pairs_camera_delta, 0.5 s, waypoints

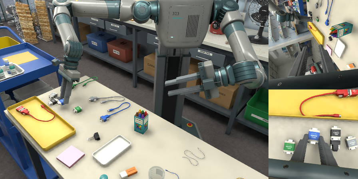R -349 50 1095, -26 92 30, -66 -40 64, 30. L 135 -5 834, -92 20 33, 32 88 36, 32. Camera 680, 0 -84 -54

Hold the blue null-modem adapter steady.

R: position x=+70 y=-55 z=-71 rotation rx=-0.1 ry=-16.8 rz=-18.1 grip=-29 | L: position x=+0 y=+2 z=-2 rotation rx=-0.8 ry=-7.0 rz=-4.6
